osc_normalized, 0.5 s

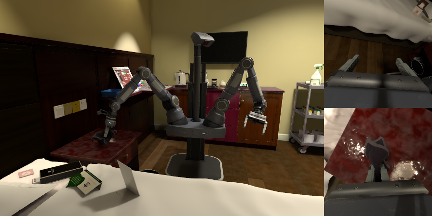R 398 -616 73, 18 -29 -94, -85 -52 0, 14. L 247 400 132, 72 -29 -63, -16 -95 26, 110. Base. Camera 1637 85 559, -95 -22 -21, -22 98 -1

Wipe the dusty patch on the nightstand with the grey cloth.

[-0.207, 0.302, 0.004, 0.030, 0.021, -0.064, 0.87, -0.001, 0.002, -0.001, 0.000, 0.000, 0.000, -1.00, 0.000, 0.000, 0.000]
